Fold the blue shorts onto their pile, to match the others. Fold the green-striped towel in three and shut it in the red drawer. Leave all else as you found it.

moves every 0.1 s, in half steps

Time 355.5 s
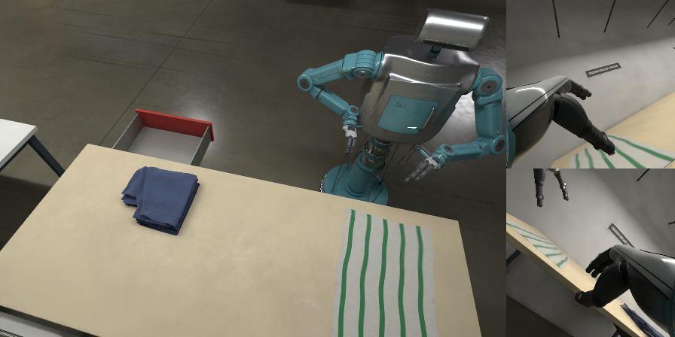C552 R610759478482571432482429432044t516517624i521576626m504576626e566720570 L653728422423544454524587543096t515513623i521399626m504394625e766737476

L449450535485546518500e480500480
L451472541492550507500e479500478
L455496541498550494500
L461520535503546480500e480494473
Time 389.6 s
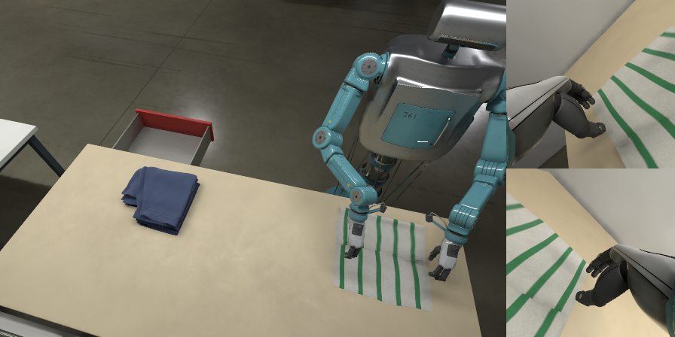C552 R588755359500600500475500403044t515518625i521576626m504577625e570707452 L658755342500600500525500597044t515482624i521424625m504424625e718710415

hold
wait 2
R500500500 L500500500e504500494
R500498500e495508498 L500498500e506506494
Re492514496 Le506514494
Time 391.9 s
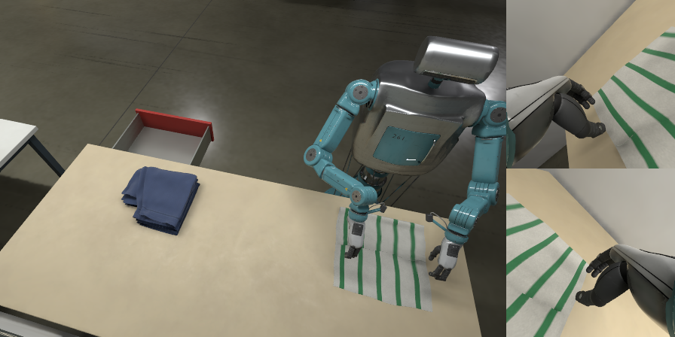C552 R588755359500600500475500403044t515518625i521576626m504577625e564728446 L658754342500600500525500597044t515482624i521424625m504424625e720731406

R498502488 L496504489
R496502476 L493504475
R493504467 L492504465
R491508463 L491504461
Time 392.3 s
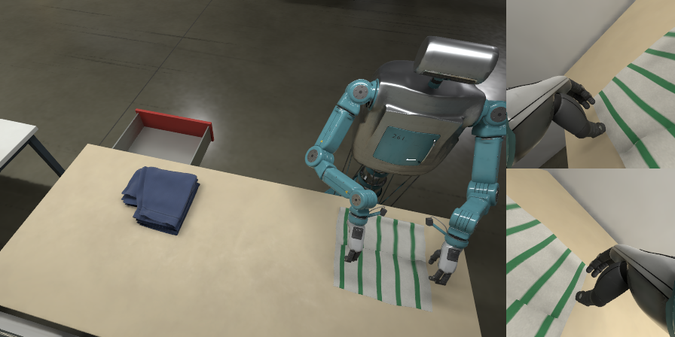C552 R587755355500600501475500403044t515518625i521576626m504577625e565727443 L657755337500600500525500597044t515482624i521424625m504424625e718729404

R490510459 L490508459
R490512459 L489512455
R489516457 L489516455
R489518457498498501500 L489518455
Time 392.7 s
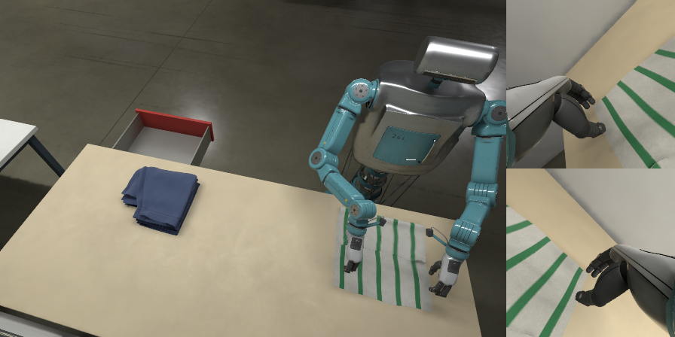C552 R585757347500600501475501403044t515518625i521576626m504577625e568724438 L655757329500600501525499597044t515482624i521424625m504424625e713726400

R490522459 L489522455
R490524459 L489524457
R491528461 L490526459497500499500
R491528463 L491528461
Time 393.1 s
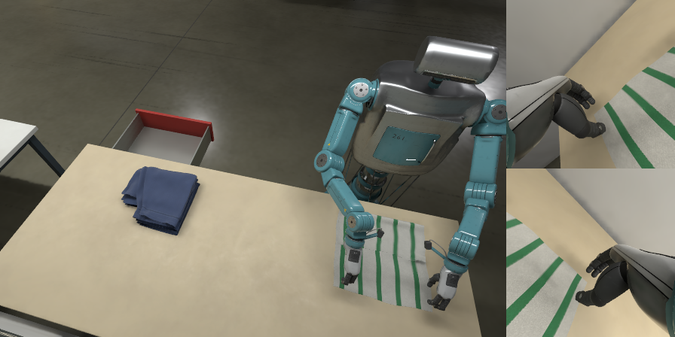C552 R582762338500600500476500403044t515518625i521576626m504577625e572721432 L653762320500600501525499597044t515482624i521424625m504424625e707721397

R491532467 L492534465
R492536471 L492536471
R495536480 L495536480
R497534492 L499534490
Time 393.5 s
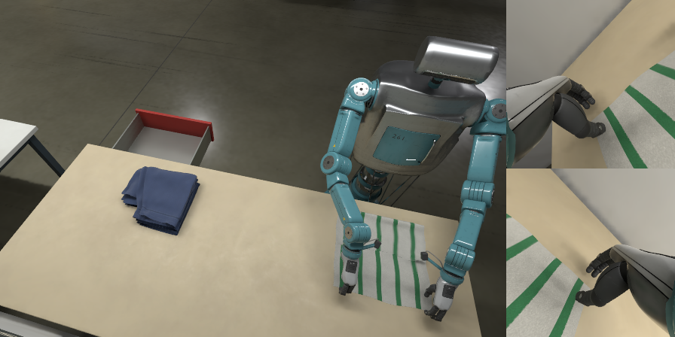C552 R581770331500600500476500403044t515518625i521576626m504577625e577717427 L651770313500600500525500597044t515482624i521424625m504424625e700716395

R499530498 L499532498
R500528500 L500528500
R500520500 L500522500
R500512500t500502500i500498500m500498500 L500514500t500498500i500502500m500502500
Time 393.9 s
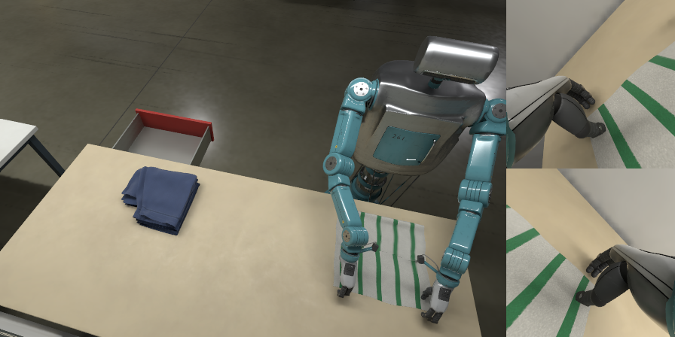C552 R581775331500600500476500403044t515517625i521576626m504577625e579718427 L651776312500600500525500597044t515483624i521424625m504424625e698716395

R501508502t500506500i500497500m500499500 L501506502t500495500
R501508504t500503500m500498500 L501506504t500497500m500502500
R499508504t501505499i500497499 Lt501495500i500502500
R499508504t502512498i500492498m500496499 L501506504t502487498i500507499m500504499
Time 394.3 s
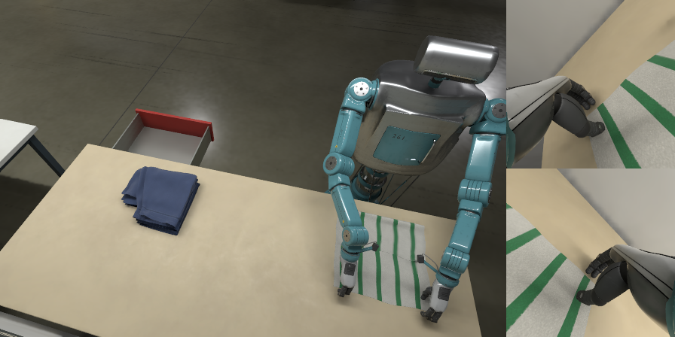C552 R581775332500600500476500403039t514520624i521573625m504575625e579718427 L651776313500600500525500597039t514480624i521426625m504426625e698716396

R499508504t501503500i500497500m500496500 L501506504t501497500i500503500m500504500
Rt501506500i500497500m500498500 L501506504t501494499i500504500m500503500
R499506504t501515496i500490498m500494499 L503506503t500501501i500500501
R500506506t503527490i499481494m500490497 L503506503t500497500i500502500m500501500
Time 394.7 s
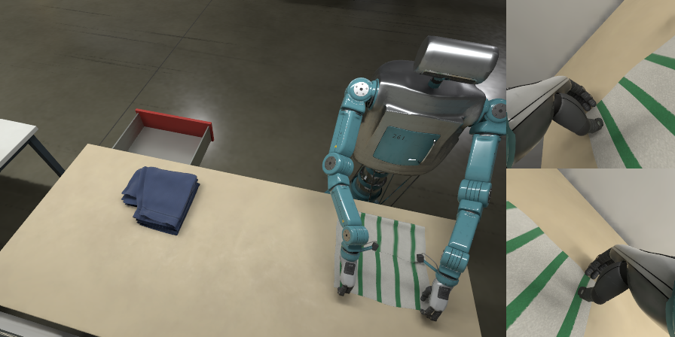C552 R581775332500600500476500403028t515527624i521568625m504571625e579719428 L651776313500600500525500597028t515473624i521431625m504429625e699717396

R499506504t503526490i499482494m500489497 L501506504t501485496i500510497m500506498
R499502504i500488496m500492498 L502506506t502474491i499518495m500511497
Rt501513495m500495499 L504504505t503473489i499517494m500511496
R501500504t501514495i500488497m500496500 L503502503t502483493i499512496m500508498
